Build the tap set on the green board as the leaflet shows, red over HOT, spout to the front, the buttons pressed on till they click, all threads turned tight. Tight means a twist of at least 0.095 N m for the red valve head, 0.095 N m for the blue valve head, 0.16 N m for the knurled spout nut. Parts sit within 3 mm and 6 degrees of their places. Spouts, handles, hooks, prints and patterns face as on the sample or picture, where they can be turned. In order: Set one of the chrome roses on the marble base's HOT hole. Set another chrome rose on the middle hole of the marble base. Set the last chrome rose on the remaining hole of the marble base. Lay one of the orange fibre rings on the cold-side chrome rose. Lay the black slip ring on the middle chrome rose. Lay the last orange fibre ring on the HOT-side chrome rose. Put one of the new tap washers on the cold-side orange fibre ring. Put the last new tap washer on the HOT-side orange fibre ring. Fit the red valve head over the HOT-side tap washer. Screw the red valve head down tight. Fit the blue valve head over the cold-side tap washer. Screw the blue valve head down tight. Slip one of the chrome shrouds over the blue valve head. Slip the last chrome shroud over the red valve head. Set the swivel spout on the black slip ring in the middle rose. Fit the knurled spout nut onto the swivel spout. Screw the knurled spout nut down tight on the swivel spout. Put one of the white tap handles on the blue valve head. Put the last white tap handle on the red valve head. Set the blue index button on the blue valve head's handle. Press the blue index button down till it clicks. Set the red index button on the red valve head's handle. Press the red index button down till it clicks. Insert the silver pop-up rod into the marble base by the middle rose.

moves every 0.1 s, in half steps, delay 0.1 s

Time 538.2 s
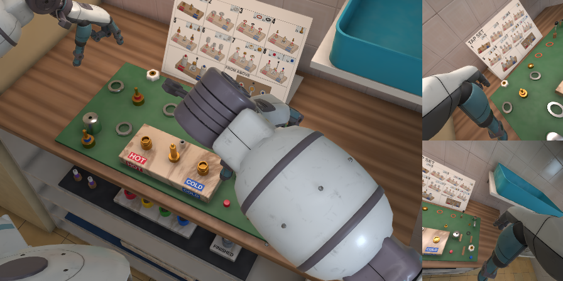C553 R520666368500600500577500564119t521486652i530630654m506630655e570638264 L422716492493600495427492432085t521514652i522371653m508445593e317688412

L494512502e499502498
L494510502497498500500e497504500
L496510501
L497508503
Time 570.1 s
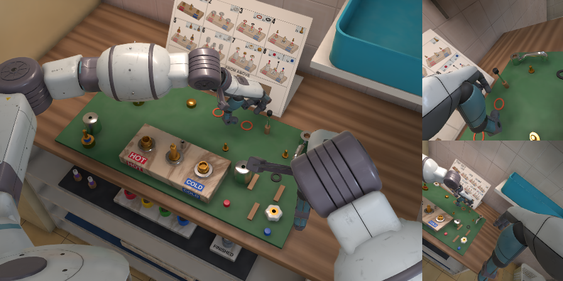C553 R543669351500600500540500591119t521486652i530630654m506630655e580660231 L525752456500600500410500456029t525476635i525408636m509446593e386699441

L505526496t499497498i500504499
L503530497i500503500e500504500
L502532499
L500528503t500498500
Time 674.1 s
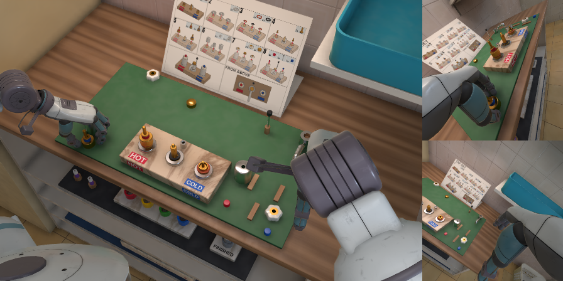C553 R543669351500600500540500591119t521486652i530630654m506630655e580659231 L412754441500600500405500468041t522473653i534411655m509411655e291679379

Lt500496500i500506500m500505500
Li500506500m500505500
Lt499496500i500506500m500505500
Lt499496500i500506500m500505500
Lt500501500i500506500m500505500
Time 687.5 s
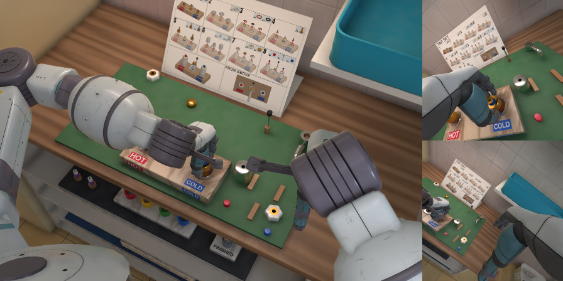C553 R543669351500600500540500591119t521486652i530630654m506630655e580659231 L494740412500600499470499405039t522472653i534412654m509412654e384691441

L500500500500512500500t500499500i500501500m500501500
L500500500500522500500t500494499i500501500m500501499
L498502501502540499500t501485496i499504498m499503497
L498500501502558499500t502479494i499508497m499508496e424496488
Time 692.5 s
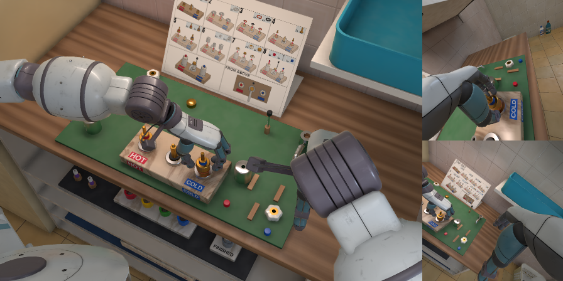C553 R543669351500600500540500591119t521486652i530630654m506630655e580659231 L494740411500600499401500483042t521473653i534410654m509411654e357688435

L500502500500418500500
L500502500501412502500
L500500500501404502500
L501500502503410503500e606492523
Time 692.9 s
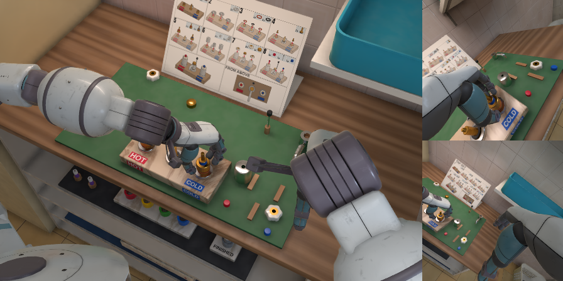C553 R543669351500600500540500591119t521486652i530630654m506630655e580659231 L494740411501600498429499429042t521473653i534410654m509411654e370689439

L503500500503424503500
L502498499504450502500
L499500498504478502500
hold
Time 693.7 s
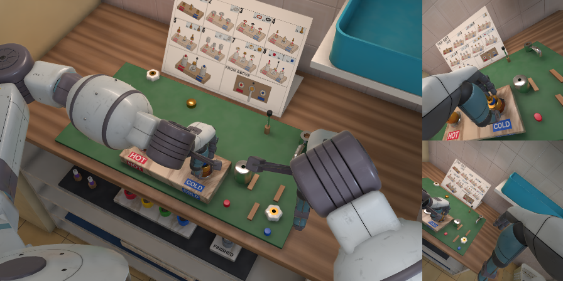C553 R543669351500600500540500591119t521486652i530630654m506630655e580659231 L494740411501600500469500405042t521473653i534410654m509411654e384688441

L500500500498504501500t500490500i500510500m500510500
L500500500500512500500t500499500i499500500m500500499
L501500502502522499500t501493498i499500499m500500498
L500500503500540500500t502485496i499504498m500503497
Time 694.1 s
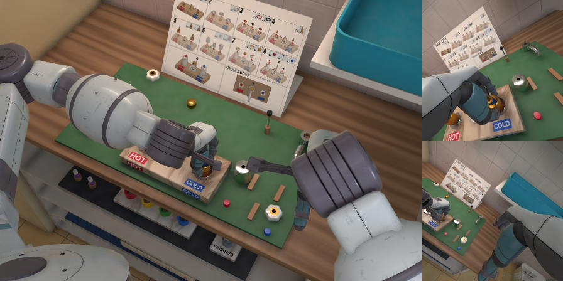C553 R543669350500600500540500591119t521486652i530630654m506630655e580659231 L494740411500600500463500407032t521470653i534417655m509417654e381688441

L498500501500558500500t502479494i499508497m500508497e427502488
L500500503499576498500i499507498m500506498
L500498503500590497500t501479495i499508499m499507499e401500476
L500498503499590496500i499508499
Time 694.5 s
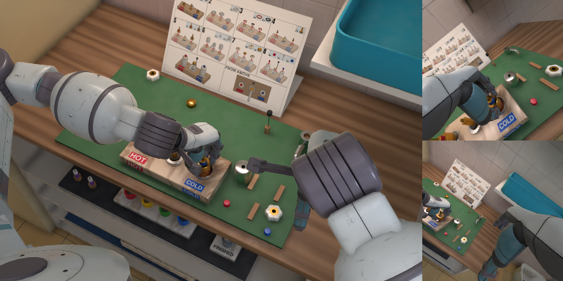C553 R543669350500600500540500591119t521486652i530630654m506630655e580659231 L494741411499600500426499433027t523467652i533418653m509419652e365689438

L501498504499584496500i499509498m500508498
L503498503499580498500t500480494i499510497m500509497
L503498503499578498500
L503498503497576497500t500479494e490498498
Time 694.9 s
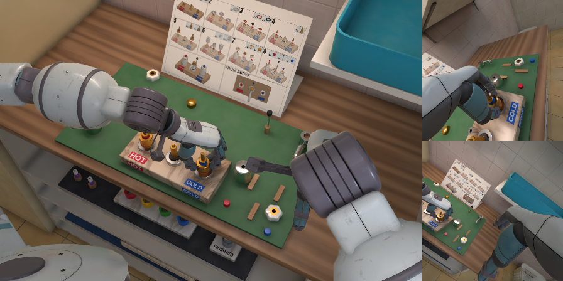C553 R543669351500600500540500591119t521486652i530630654m506630655e580659231 L494741411499600501401499487027t523466653i533418654m509420653e356690435

L501498502499574498500
L503498500499576498500
L503498500499578498500
L503498500498580501500
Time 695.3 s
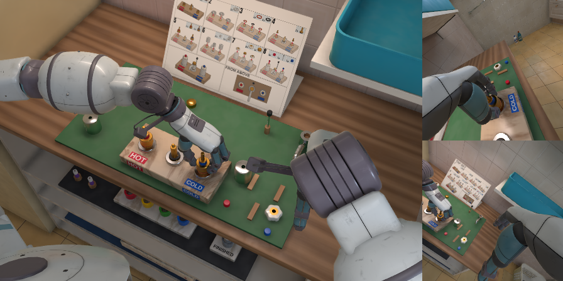C553 R543669351500600500540500591119t521486652i530630654m506630655e580660231 L494741411500600500409500541027t523466653i534418654m509420653e360691437

L503498500498588501500e576506519
L503498500500598500500
L503498500500604500500e603506520
L502498499501608502500
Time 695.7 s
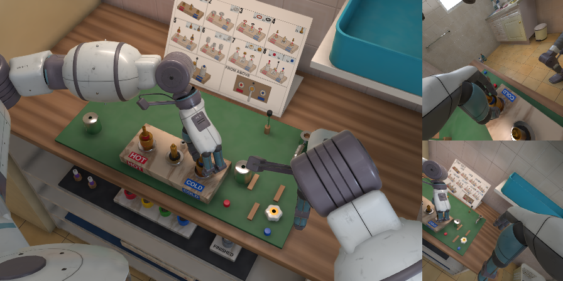C553 R543669351500600500540500591119t521486652i530630654m506630655e580659231 L494741412501600500453500588026t523465653i534418654m509419653e377692440

L502498499501610502500e618502513
L502498499501610502500
L502498499503596503500e601498502
L502498499501576504500
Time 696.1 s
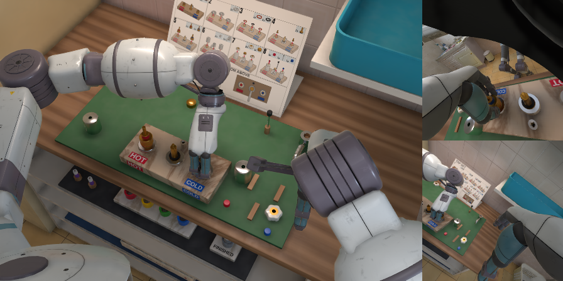C553 R543669351500600500540500591119t521486652i530630654m506630655e580659231 L494741412502600499529500596026t523465653i534418654m509419653e398693442

L500498500501544504500
L500498500501518502500
Lt500483495i499509498
Lt500482495i499510498
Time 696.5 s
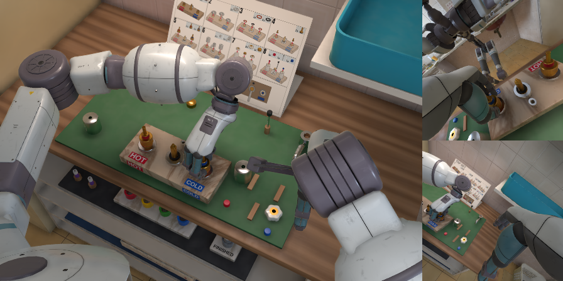C553 R543669351500600500540500591119t521486652i530630654m506630655e580659231 L495741412501600499554500584026t522465653i534418654m509419654e404694442

Lt500484496i499508498m500508497
Lt500494499i499503499m500503499
Lt500501500i500499500m500499500
L500498500500498500500
L500500500500496500500i500499500m500499500
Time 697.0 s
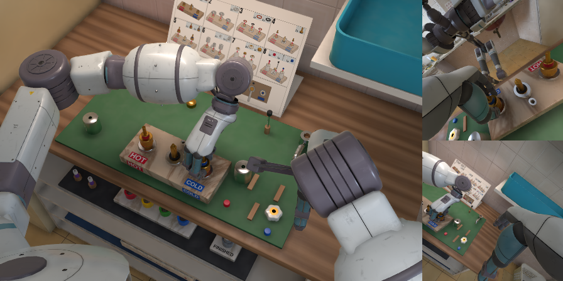C553 R543669351500600500540500591119t521486652i530630654m506630655e580659231 L495741411500600499554500584029t522467653i534416654m509418654e404694442

L500500500500488500500t500500499m500499500
L499500498500480500500t500502500i500497500m500498500e483494501
L500500500500462500500t500506500i500494500m500494500
L498498501500442500500t500507500i500494500
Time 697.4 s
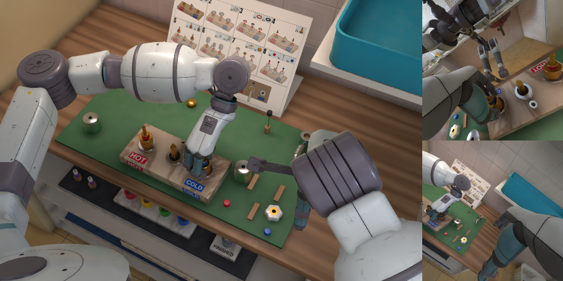C553 R543669351500600500540500591119t521486652i530630654m506630655e580659231 L495741411500600500544500590033t522469653i534414654m509416654e400693442

L498498501500420500500t500505500i500497500e421498499
L498500501497400500500t499502500
L498500501499390498500t500499500i500501500e384492490
L498500501499390498500
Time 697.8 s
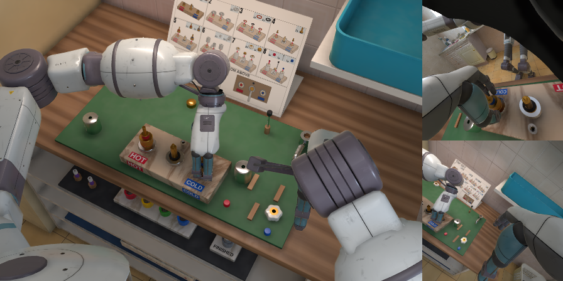C553 R543669351500600500540500591119t521486652i530630654m506630655e580659231 L495741411499600500483500599044t522474653i534410654m509411654e382692441

L497498500497396497500
L498498501497404497500e401490479
L498500501499410496500
L500498500500418497500
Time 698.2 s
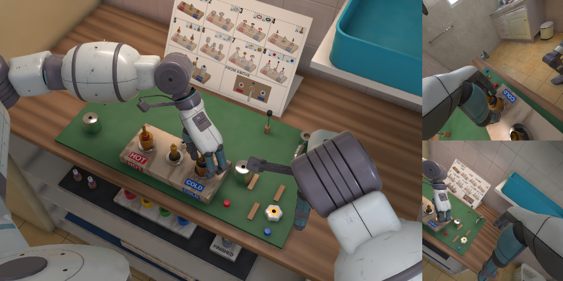C553 R543669351500600500540500591119t521486652i530630654m506630655e580659231 L494741412499600500421499562042t522473653i534411654m509411654e363690437

L499498498500422497500
L500500500500424497500
L500502500500426497500e475490492
L500500500502426499500
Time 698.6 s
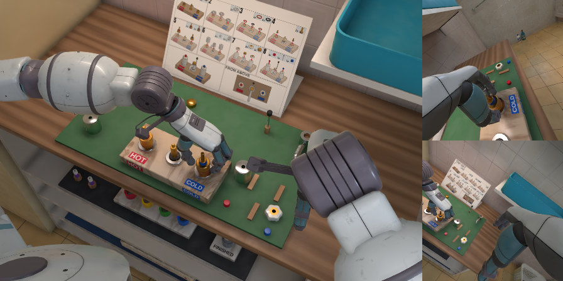C553 R543669351500600500540500591119t521486652i530630654m506630655e580659231 L494741412499600499400499510042t522473653i534411654m509411654e356689435

L499500498500424500500
L499502498500420500500
L500502500502418499500
L501500502503412500500
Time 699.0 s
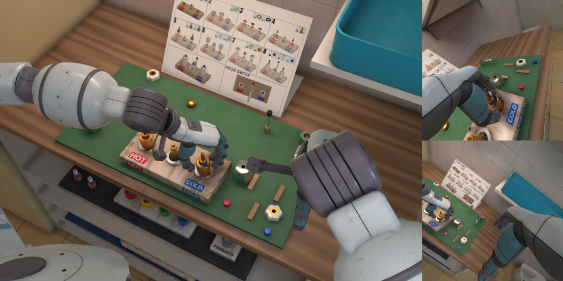C553 R543669351500600500540500591119t521486652i530630654m506630655e580659231 L494741411500600498411499455042t522473653i534411654m509411654e361689437

L501500502501404502500
L502498499501410502500
L502500499503424503500e601492517
L500500500503450503500
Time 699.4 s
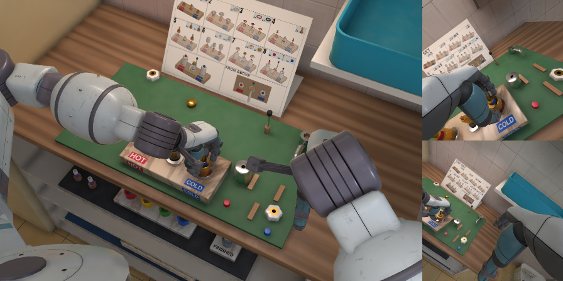C553 R543669351500600500540500591119t521486652i530630654m506630655e580659231 L494741411502600498455499411042t522473653i534411654m509411654e379689441

L500498500503478503500
hold
hold
Lt500501500
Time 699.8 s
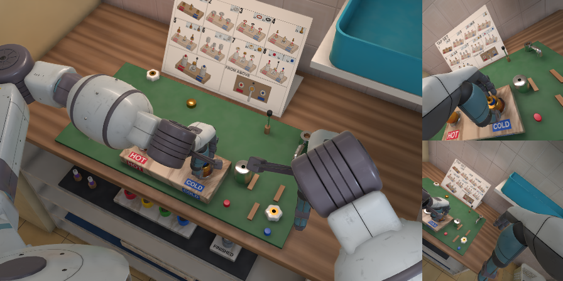C553 R543669351500600500540500591119t521486652i530630654m506630655e580659231 L494741412501600499470500405042t522473653i534411654m509411654e384688441

Lt500497500i500503500m500503500
L500500500500502500500t500494500i500507500m500507500
L500500500500504500500t500490500i500510500m500510500
L500500500500512500500t500499500i500499500m500499500
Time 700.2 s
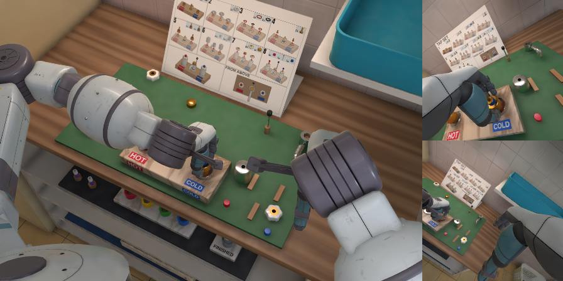C553 R543669351500600500540500591119t521486652i530630654m506630655e580659231 L494741412500600500469500405035t522470653i534415654m509415654e384688441

L500500500500522500500t500494498i499500499m500499499
L498502501500540500500t501486496i499503498m500502498
L498502501500558500500t501479495i499508498m500508497
L500500503500578497500
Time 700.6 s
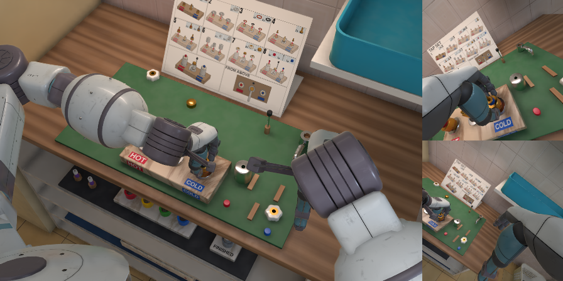C553 R543669350500600500540500591119t521486652i530630654m506630655e580659231 L494741411499600500449499414030t522467652i533417653m509417653e375689440

L500498503500590497500t501480495i499509498m500507498e404498476
L501498504500590497500t501480495m500508498
L501498504497584497500t501480495i499511498
L503498503497580497500
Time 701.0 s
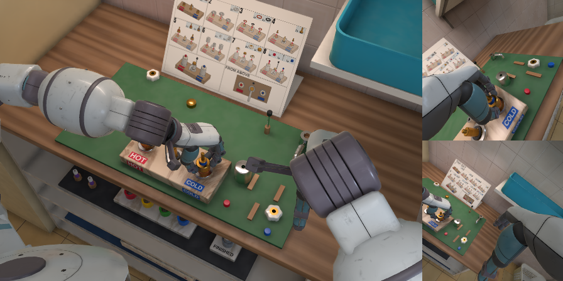C553 R543669351500600500540500591119t521486652i530630654m506630655e580659231 L494741411499600501409499460028t522466652i534417654m509418653e359690436

L503498503497578497500
L501498502499576498500e493498498
L501498502499574498500
L503498500499576498500
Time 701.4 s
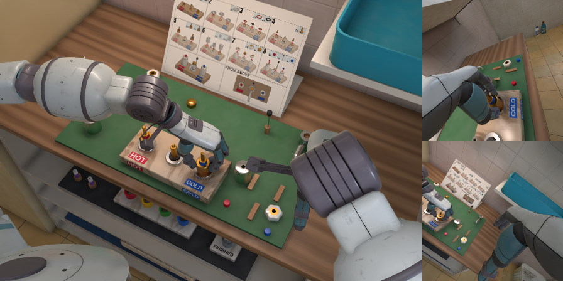C553 R543669351500600500540500591119t521486652i530630654m506630655e580659231 L494741411499600500401499514028t522466653i534418654m509418653e357690435

L503498500499578498500
L503498500499582498500e553506516
L503498500500588500500
L503498500500596500500
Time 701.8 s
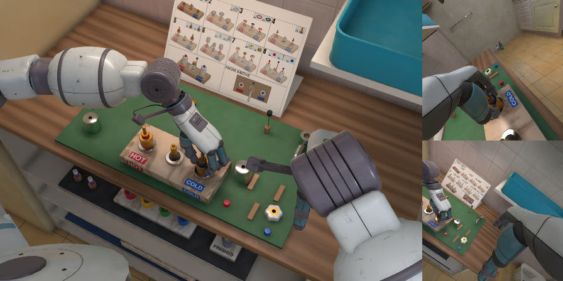C553 R543669351500600500540500591119t521486652i530630654m506630655e580659231 L494741412500600500425500566027t522466653i534418654m509418654e367692438

L502498499500604500500e603508520
L502498499501610502500
L503498497501612502500e618502513
L502498499501610502500
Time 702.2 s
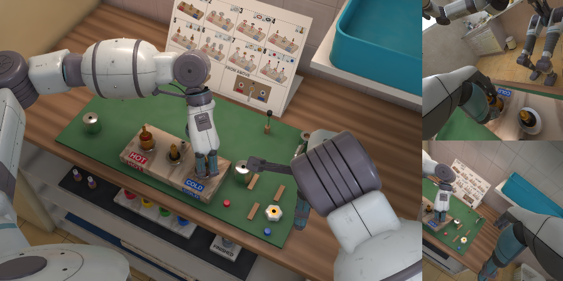C553 R543669351500600500540500591119t521486652i530630654m506630655e580659231 L494741412501600500491500600027t522466653i534418654m509418654e388694442

L502498499501596502500e601498502
L500500497503576503500t503480494i498510497m499509497
L500498497503544503500
hold
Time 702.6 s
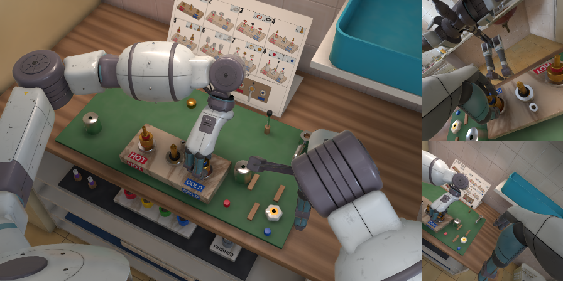C553 R543669351500600500540500591119t521486652i530630654m506630655e580659231 L494741411501600499551500586027t522466653i534418654m509418654e403694442

L499498498501504502500
hold
Lt501484496i499508498m500506498
Lt500494498i500503499m500502499
